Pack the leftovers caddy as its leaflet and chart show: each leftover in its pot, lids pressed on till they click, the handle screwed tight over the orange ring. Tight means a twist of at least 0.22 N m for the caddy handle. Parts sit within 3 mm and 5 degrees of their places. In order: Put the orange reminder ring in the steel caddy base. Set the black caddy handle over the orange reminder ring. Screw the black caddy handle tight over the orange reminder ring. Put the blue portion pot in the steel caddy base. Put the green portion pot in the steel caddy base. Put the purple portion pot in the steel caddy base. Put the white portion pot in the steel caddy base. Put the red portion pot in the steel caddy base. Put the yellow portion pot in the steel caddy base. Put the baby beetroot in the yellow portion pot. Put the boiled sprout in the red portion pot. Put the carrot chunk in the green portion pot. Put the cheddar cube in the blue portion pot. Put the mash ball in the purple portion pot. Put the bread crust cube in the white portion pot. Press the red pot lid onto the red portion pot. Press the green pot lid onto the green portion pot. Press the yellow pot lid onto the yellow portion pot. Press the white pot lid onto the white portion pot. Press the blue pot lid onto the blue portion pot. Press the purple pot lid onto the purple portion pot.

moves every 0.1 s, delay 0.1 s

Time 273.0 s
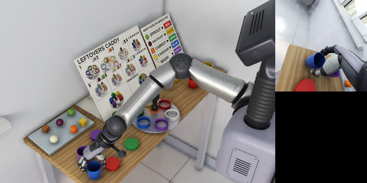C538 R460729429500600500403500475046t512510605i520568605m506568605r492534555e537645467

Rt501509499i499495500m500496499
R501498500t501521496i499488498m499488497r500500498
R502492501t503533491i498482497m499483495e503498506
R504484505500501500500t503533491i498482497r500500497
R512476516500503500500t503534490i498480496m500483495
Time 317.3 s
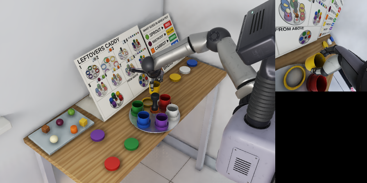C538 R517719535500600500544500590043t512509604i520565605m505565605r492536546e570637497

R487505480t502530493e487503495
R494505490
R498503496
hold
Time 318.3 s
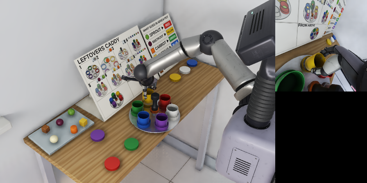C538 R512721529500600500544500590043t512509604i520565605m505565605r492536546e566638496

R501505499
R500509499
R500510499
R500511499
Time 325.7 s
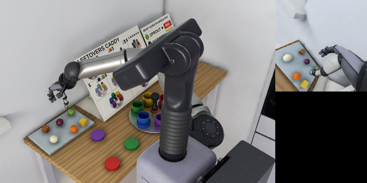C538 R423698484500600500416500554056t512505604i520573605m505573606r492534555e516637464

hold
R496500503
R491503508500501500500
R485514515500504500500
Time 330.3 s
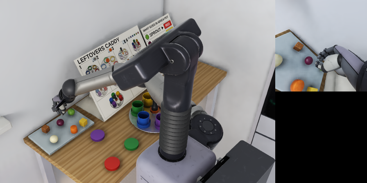C538 R421718494500600500431500572009t514532602i519553604m505552603r492534553e507647462

Rt502517494i499491498m499492497r500500498
Ri499491498
Rt501509496m500496498r500500498
R502497498t498479505i501511502m501512503r500500503
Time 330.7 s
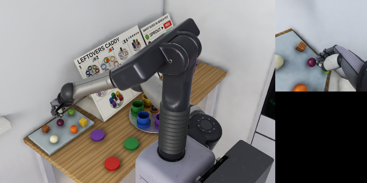C538 R417725493500600500428500569000t514541599i519548604m504547602r492534552e503653461

R500494499t498470506i501520502m501520504
R499489499t499467505i501524502m500525503
R500482499t500480501i500516500
R501480499
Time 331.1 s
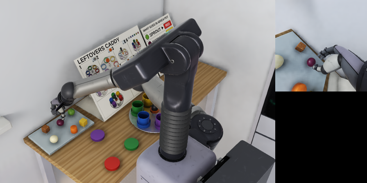C538 R417723493500600500428500569038t512515605i520566606m505565606r492534555e503652461

R501485499
hold
hold
hold
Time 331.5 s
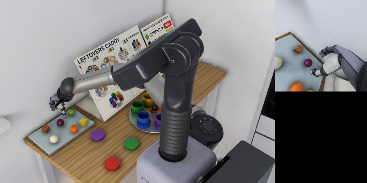C538 R418718493500600500428500569055t513506605i520573605m505573605r492534556e504649461

hold
R499505496
R497511495500499500500
R497515495
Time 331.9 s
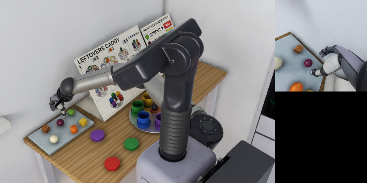C538 R417719493500600500428500569055t513506605i520573605m505574605r492534556e504649461

R498513497
R500508497
hold
hold
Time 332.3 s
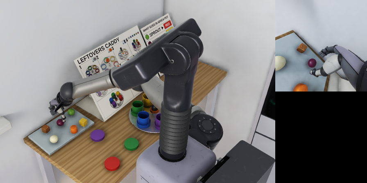C538 R417723492500600500427500569055t513506605i520573605m505574605r492534556e503652460

hold
hold
R500510500t500505500i500495500m500495500
R500520501
R500524501t500505500i500495500m500495500
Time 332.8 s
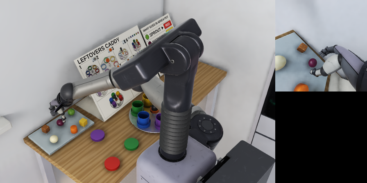C538 R417725492500600500427500569051t513508605i520571605m505571605r492534556e503652460

R500519501t500501500i500499500m500499500
R500511499t500509499i500495500m500495499r500500499
Rt500502500i500498500m500498500r499500500
Rt500511499i500494500m500494499r500500499
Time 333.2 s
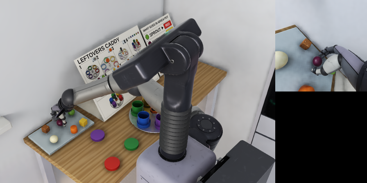C538 R417732493500600500427500569039t513515604i520566605m505566605r492534555e501657460

Rt500498500i500501500m501500500r500500501
Ri500501500m500501500
Rt500502500i500496500m500497500
Rt500504500i500494500m500491500
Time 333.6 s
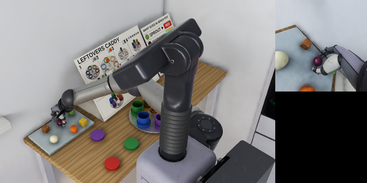C538 R417732493500600500427500569038t513515604i520565605m505565605r492534556e501657460

R500500499m500490500
Rt500504500i500495500m500496500
Rt500501500i500499500m500501500
Rt501513497i500494498m500495498r500500498
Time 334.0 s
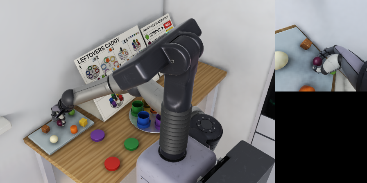C538 R417732493500600500427500569028t513518604i520559606m505558605r492534556e501657460

R501498499t502524493i499489497m500489496
R501492499r500500497
R502482499t502523493i498488497m499489496
R508466499501503500500m499488496r500500498e512476505
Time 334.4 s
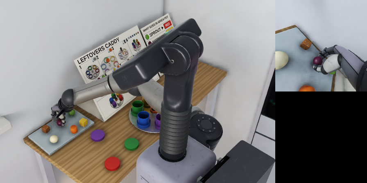C538 R417731493500600500427500569025t513520604i520558605m506557605r492534553e501657460

R516453500501506500500r500500498
R530449501500508500500m500489496r500500498
R543455502500509500500t503526491i499487496m500488495r500500498
R555467502500510500500t503529489i498485496m500486495r500500498
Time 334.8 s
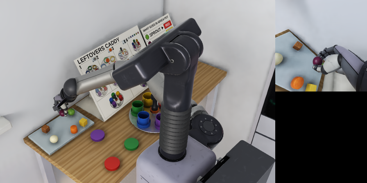C538 R425714493499600501433499574025t513520604i520558605m505557605r492534551e510641463

R562478503500511500500t504532487i498483495m499485494r500500498e549464508
R565488503499512499500r500501498e550472507
R567495503499513499500r500501498e550478506
R567499504499514499500t503530488i498484495e549482504
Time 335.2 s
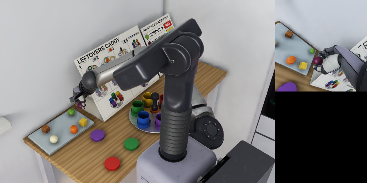C538 R444709495499600501442499582024t513521604i520558605m504557605r492535549e523632464

R567500505500514500500t503527489i498485495m501487494r500501499e550486503
R566500508500514499500t502525491i498487496m501488495e550491502
R566500513500513499500t502523492r500501499
R564500519500513499500i498488497m500489496
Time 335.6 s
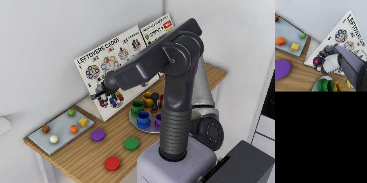C538 R468708497499600501457499590024t513521604i520558605m505557605r492536547e541626466

R562500524500513499500t502522493
R558500530500513499500i498489497
R554500535500513499500t502521494m500490496e541512499
R551501541500512500500t501520494
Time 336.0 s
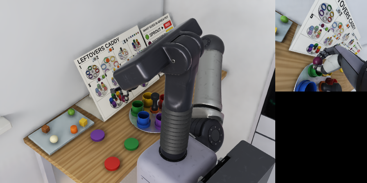C538 R489709506499600500471499596024t513520604i520558605m504557605r492536547e558627465

R548503544500511500500
R545509546500510500500m501490496
R541516543500509499500t502524492i498487496m501488495
R530526532500507499500t502527490i498486495m500487494
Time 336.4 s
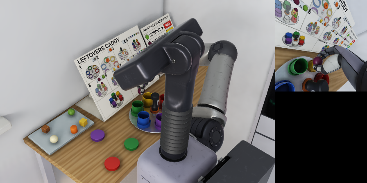C538 R508711524499600500485500599025t513520604i520558605m505557605r492536547e570633466

R519531519500505499500e498517509
R508527508t502525491i498487496m500488495
R502517502501501500500t502521493i498490497m500491496
R500507499t502522493m500490496
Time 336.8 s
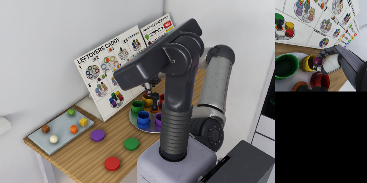C538 R513720529500600500490500599024t513520604i520557605m505556605r492536547e569638468

hold
Ri498489497
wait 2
R499499499
Rt501517495i499491498m500492497
R499500500t500506499i499497499m500497499
Rt500499500i500501500m500501500
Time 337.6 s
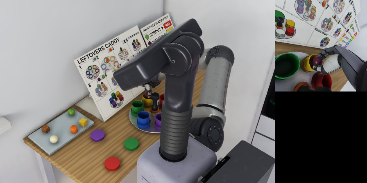C538 R513722529500600500490500599025t513520604i520558605m504557605r492536547e569638469

R499500500t500498500i500502500m500502500
R499499499t500497500i500503500m500503500
R496493496t500496500i500504500m500504500
R491487491t500489500i500512500m500512500r500499504
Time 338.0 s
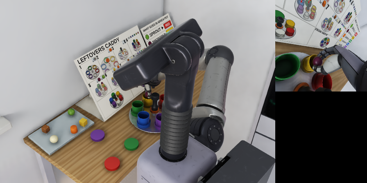C538 R512722529500600500490500599030t512517604i520560605m504559605r492536547e568639469

R479484479500499500500t500488500i500512500m501513500
R468485467500498500500t500491500r500499504
R458488458500497500500r500499505e480486499
R453492454500496500500t500499500e474487500
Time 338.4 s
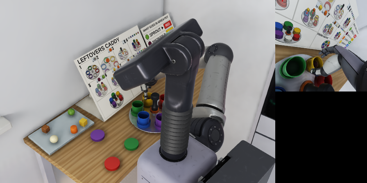C538 R505717522499600500488500599055t512506604i520573605m505573605r492535551e564634468

R452496453500496500500r500499504e468488501
R452499453500495500500e463489500
R452499453500495500500e460490499
R451500453500495500500e457492497
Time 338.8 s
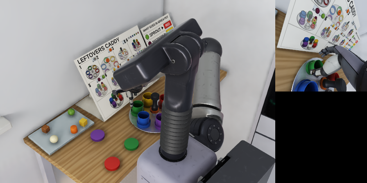C538 R488716506500600501483499599056t512505604i520573605m505573605r492534556e552629468

R450499454500495500500e453493495
R448500458499495500500e452496494
R443499467499495500500e450501493
R439499478499495500500e449507492
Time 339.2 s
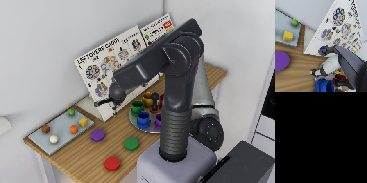C538 R473716492500600501478499598056t512505604i520573605m505573605r492534556e540628466

R437499495500495500500e452513493
R438499511500495500500e456519495
R443500527500495501500e461525497
R448501538500495501500e465532499
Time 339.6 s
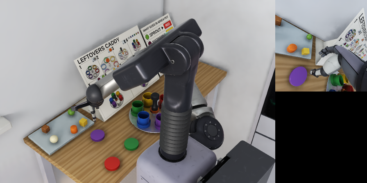C538 R449716489501600500472500596056t512505604i520573605m505573605r492534556e519634464

R451503544501496501500e466539498
R455507545501496501500
R465513536
R476516525501498501500
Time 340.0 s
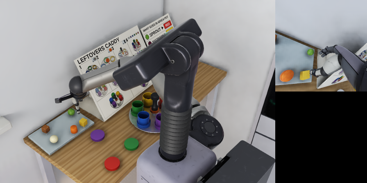C538 R433717502501600499468501595056t512505604i520573605m505573605r492534556e509644463

R489514514
R496509506
R499505502
hold
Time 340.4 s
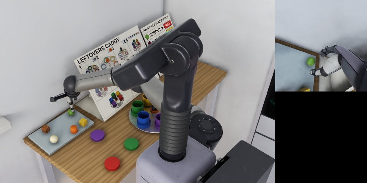C538 R427722509500600500466500594056t512505604i520573605m505573605r492534556e503654461

hold
R501499499
hold
hold
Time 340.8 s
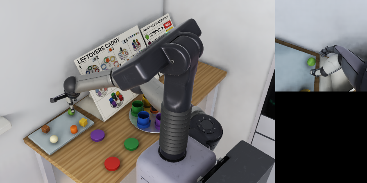C538 R427723509500600500466500594056t512505604i520573605m505573605r492534556e503655461

hold
hold
R498503500t500505500i500494500m500495500
R496507501
R496513501t500505500m500495500
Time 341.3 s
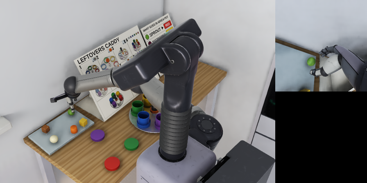C538 R427723509500600500466500594054t512506604i520572605m505572605r492534556e502655461

R498517500t500501500i500499500m500499500
R499518499t501509500i499496500m500496500r500500499
R500515499t500503500i500499500m500498500r500501500
R500509499t501511499i499494500m500494499r500500499
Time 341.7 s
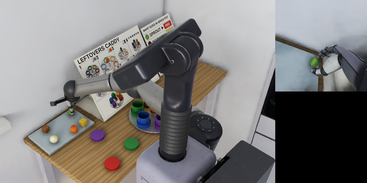C538 R426729510500600500466500594044t513511605i520567605m505568605r492534556e500660460

Rt500498500i500501500m500500501r500500501
R500500499i500501500m500501500
hold
Rm500501500
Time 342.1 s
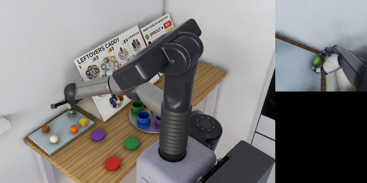C538 R426731510500600500466500594039t513514604i520566605m505566605r492534556e500661459

Rt500505500i500496500m500496500
R500500499t500508500i500492500m500492500r500500499
Rt500509499i500496500m500496499
Rt500502500i500498500m500498500
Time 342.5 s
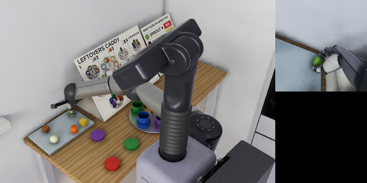C538 R426732510500600500466500594029t513519604i520560605m505560605r492534555e500662459

Rt500501500i500498500m500496500
Rt500498500i500499500
R501498499m500495500
R501491498t501512498i500495499m500497499r500500499
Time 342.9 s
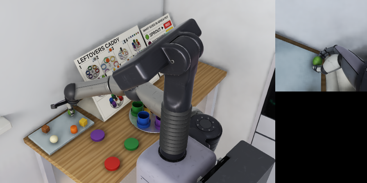C538 R426732510500600500466500594028t513518604i520560605m505557605r492534555e500662459

R501480498500501500500t502521495i499491498m500495498r500500497
R502463497500503500500t501517496i499494499m500496498
R504450496500506500500t501517495i499492498m500493497e509470502
R508441493500508500500t501520493i499489497m500491496r500500498e513463502
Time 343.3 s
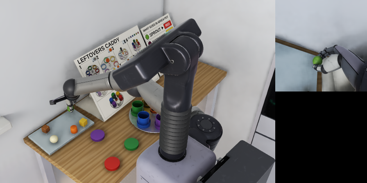C538 R426724510500600500468500595024t513522604i520559605m505558605r492534553e501658460

R513439489500509500500t502521493i499488497m499490496r500500498e516459501
R522443482500510499500t502522492m499490496r500500498e523455501
R530452475500510499500t503525490i498486496m499488495r500500498
R540467469500511499500t503528488i498484495m500487494r500500498
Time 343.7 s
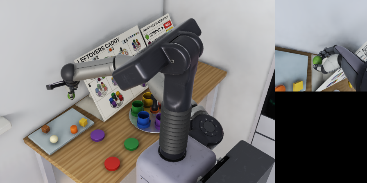C538 R431704506500600500479499598023t513523604i520559605m505558605r492534550e506643460

R548481466500512500500t503529487m500486494r500501498
R555492470499513500500i498483495
R560497478499513500500r500501499e543474503
R563500491499513499500e545482505
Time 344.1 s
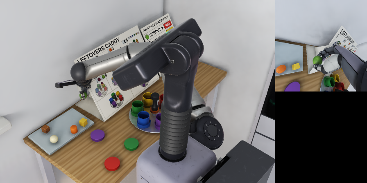C538 R448697495499600501493499600023t513523604i520559605m505557604r492535548e519628460

R564501501499513499500e546488507
R563500511499514499500t503528488r500501499e545492506
R561500517500514499500e545496506
R560500523500514499500e544500505
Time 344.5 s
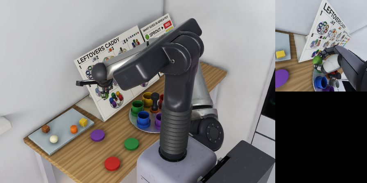C538 R470697496499600500509500600023t513523604i520559605m505557604r492536547e535623462

R559500526500513499500e543503504
R558499527500513499500e543506503
R557499527500513499500t503527489i498484495m500487495
R557500527500513500500
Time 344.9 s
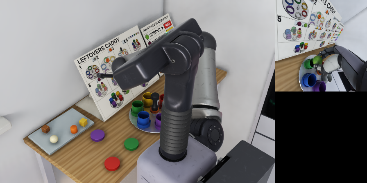C538 R491697506500600500525500597023t513523604i520559605m505557604r492536547e551623464

R557500527500513500500
R557502527500512500500e539514499
R556505527500512499500e536517499
R555513526500511499500
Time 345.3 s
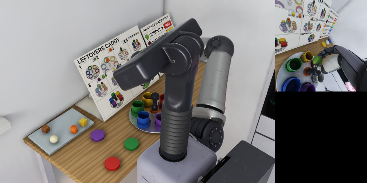C538 R511698515499600500539500592023t513523604i520559605m505558605r492536547e565627463

R551522525500510499500
R543534521500509499500t502523492i498486496m500489496
R533544516501508499500t502520493i498487496m500490496e507521508
R520547509501506500500t502522492e499520511
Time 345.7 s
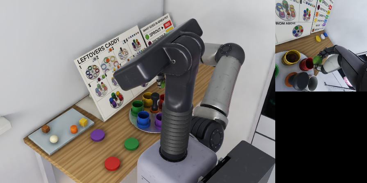C538 R529709525500600499551500586023t513523604i520559605m506558605r492536547e575635464

R509542504501504500500t502519494i498488497m499491497e495517511
R503529500t502521493
R500517499t502520493
Rm500491497
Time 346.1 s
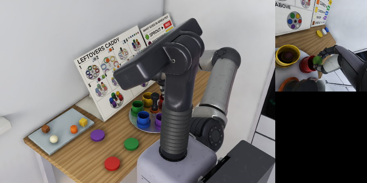C538 R532720526500600500554500584023t513522604i520559605m505557605r492536547e574639467

hold
hold
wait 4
R499500499
hold
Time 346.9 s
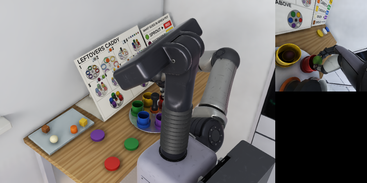C538 R532721526500600500554500584023t513523604i520559605m505558605r492536547e573640468

hold
hold
R499499498t501515496i498490498m500493498
R500500497t500505499i499497499m500498499
R500500497t500499500i500501500m500501500
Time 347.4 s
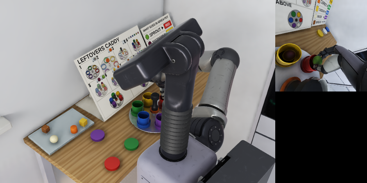C538 R532722526500600500554500584024t513522604i520559605m505558605r492536547e573640468

R500499498t500498500i501502500m500502500
R499492498t500497500i500503500m500503500
R499482498t500496500i500504500m500504500
R496465498500499500500t500488500i500511500m500512500r500499504
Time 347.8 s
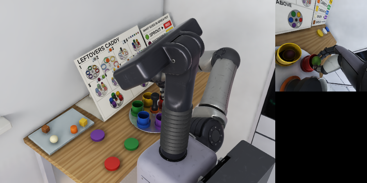C538 R532721525500600500554500584030t513519604i520562605m505560605r492536547e573640467

R492452496500497500500i500509500m500510500r500498505e509486489
R478450490500494500500i500506500r500498506e501483490
R464458483500491500500r500499504e490481494
R450473478500489499500r500500503e476480499
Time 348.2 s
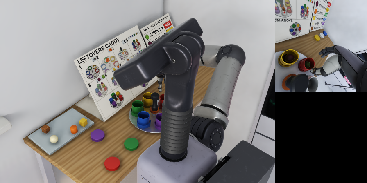C538 R527706523500600500550500587050t512508604i520571605m505571605r492534553e576635464

R442486474499488499500r500500502e467482503
R438496473499487500500e462486505
R437499473499486500500e460488504
R438500473500485501500e459490503
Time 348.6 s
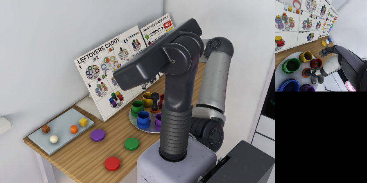C538 R508701515501600500537500593051t513508604i520571605m505571605r492534555e565628464

R438499472500484501500e459492502
R438499472500484501500e459494500
R438499472500484500500e457496499
R438499473500484500500e457498497
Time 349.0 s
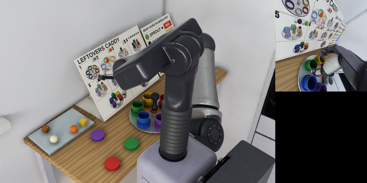C538 R486701506500600500519500598051t513508604i520571605m505571605r492534555e550625465

R438499473500484500500e457500496
R438500472500484501500e457503494
R438500472500484501500e457505493
R438500472500485501500e457507491
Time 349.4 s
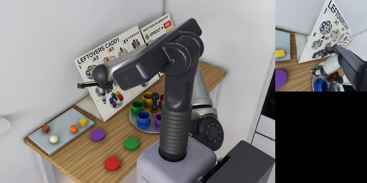C538 R462701495501600500497500600051t513508604i520571605m505571605r492534555e531625463

R438500473500486500500e456509489
R440506473500487500500e456514489
R444516474500487501500
R456533479500488501500
